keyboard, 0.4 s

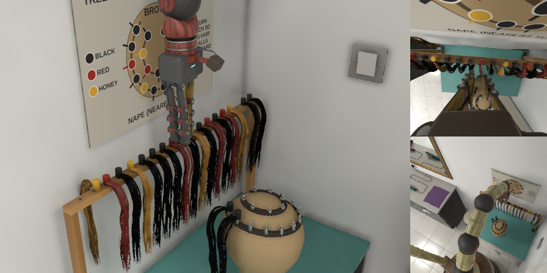R -46 442 903, 1 100 0, 50 0 87, 20. Base. Camera 1543, 0 45 89, 100 0 0

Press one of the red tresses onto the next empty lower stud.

> a18 f3 w20 e5
